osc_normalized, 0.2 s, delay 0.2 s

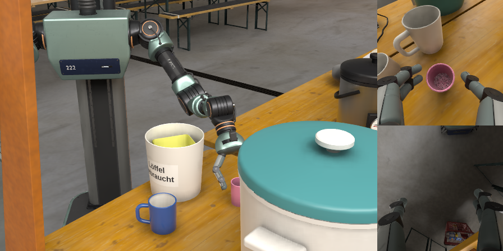R 656 -237 83, 0 0 -100, 0 100 0, 126, tips 0 -75 146, 12 74 147, -12 74 147. L 729 496 74, 68 18 -71, 10 -98 -15, 76, tips 0 50 146, 12 -43 147, -12 -42 146. Camera 1894 291 771, -91 5 -40, 6 100 -1

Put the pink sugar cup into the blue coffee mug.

[0.000, 0.000, 0.000, 0.000, 0.000, 0.000, -1.00, 0.000, 0.000, 0.000, 0.000, 0.000, 0.000, 0.000, 0.000, 0.000, 0.000, 0.000, 0.000, 0.000, 0.000, 0.000, -0.06, 0.000, -0.002, -0.003, 0.000, -0.019, 0.000, 0.000, -0.015, 0.000]
